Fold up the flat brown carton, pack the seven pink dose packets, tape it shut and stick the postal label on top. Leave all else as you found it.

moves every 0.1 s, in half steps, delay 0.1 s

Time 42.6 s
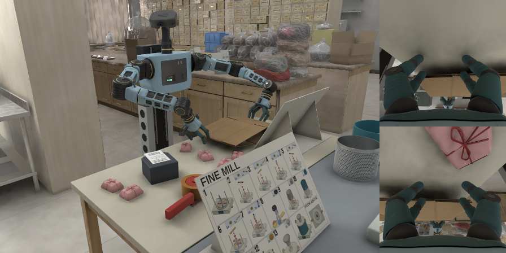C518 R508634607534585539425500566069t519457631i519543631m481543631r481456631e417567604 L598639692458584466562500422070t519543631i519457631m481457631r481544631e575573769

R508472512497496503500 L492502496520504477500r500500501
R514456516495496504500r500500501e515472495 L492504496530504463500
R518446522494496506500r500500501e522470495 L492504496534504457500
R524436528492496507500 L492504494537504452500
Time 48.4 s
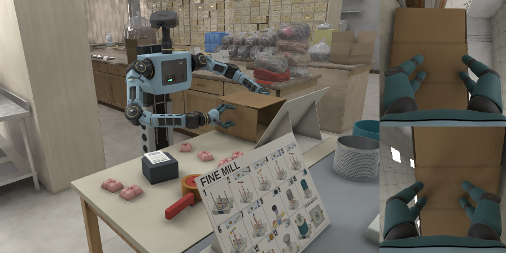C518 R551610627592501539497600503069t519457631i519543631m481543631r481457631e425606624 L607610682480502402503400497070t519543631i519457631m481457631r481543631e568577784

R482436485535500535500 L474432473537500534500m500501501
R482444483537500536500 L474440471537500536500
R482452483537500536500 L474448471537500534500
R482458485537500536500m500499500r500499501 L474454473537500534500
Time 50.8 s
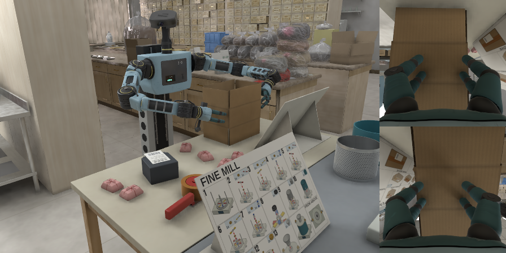C518 R531607609570534563433501574069t519457631i519543631m481543631r481457631e423579607 L588606662440557445567499426070t519543631i519457631m481457631r481543631e578572756

L493500498
R501498504t500494500i500506500m500507501r500494501 L496500499t500506501i500495500m500495501r500505501
R492494494t500485500i500515500m500518500r500483500 L506498511499500498500t500518500i500483500m500480500r500519500
R480486483497500499500m500521500r500480500 L520494523500504494500t500520501i500478500m500472499r500527499
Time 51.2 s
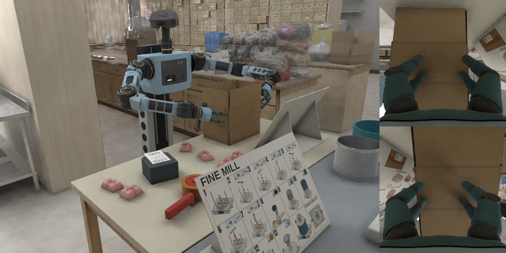C518 R531607609570534563433500574070t519456631i519543631m481543631r481457631e423579607 L588606662440557445567500426072t519544631i519456631m481457631r481543631e578572756

R474464477491498497500m500516499r500482499 L533484537498512482500t500515500m500474497r500527497
R472436478485496492500m500504499r500495499 L542470543496522468500t500509499m500489498r500512498
R480402483475494489500m500498500r500502500 L541452548494536449500m500500499r500501500
R491376490467492483500m500496500 L541438548491548434500m500504501r500496501
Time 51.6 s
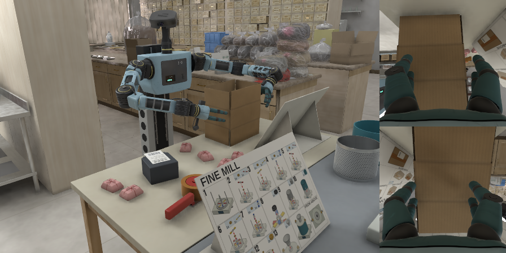C518 R528603606570535563432504573098t519442631i519557632m481562631r481438631e420577606 L593604666441561447563494422112t519564632i519435631m481430630r481571630e578570757

R499370496455488477500e494442487 L540426550492560425500
R503378501444484472500 L540420550495568420500r500498500
R507404502430480466500 L539418548497574421500r500499500
R509428503420476461500 L539418548502580423500
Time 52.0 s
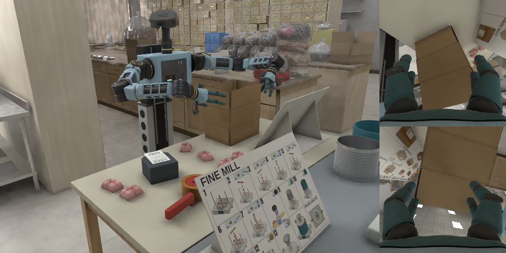C518 R527583605571541558430528566098t519442631i519557632m481558631r481441631e418568604 L600594674455579459530471409112t519566631i519434631m481434631r481567631e579563757

R512450504410472458500 L538418546508584428500
R512462504404468458500 L538418546513586432500
R512468504401466461500 L537420547517586437500
R510470505398464464500 L533424544521584443500e496442487
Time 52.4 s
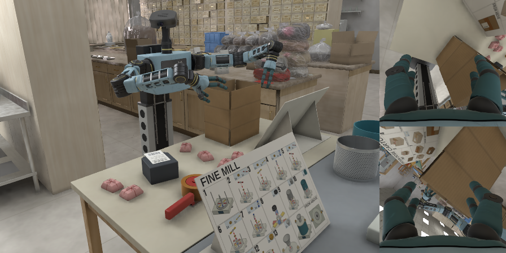C518 R529574605573551546433567532098t519442631i519557632m481558631r481441631e418564604 L607581682476594477475471408112t519566631i519434631m481434631r481566631e580555755

R512470504398462466500 L530432539522576451500e494442489
R512468504398458471500 L523444532521562461500e492444496
R511470503397456475500 L516462522515540474500
R512470504396456479500 L508480512508522487500
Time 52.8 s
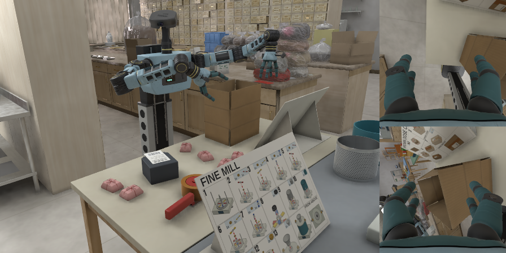C518 R531570605575559530446581475098t519442631i519557632m481558631r481441631e419561603 L613570689498600493433493426112t519566631i519434631m481434631r481566631e579546754

R512472504397456481500
R512472504398456485500
R512472504399454489500
R511474503403456494500e513472500
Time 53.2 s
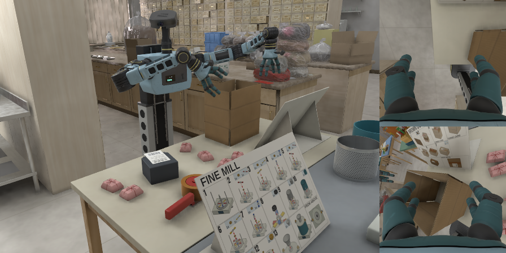C518 R534565605576564513467555423098t519442631i519557632m481558631r481441631e420557603 L615568690503600496426500433112t519566631i519434631m481434631r481566631e579544754

R509476503413462497500
R508480504428468499500
R503486503453480499500
hold
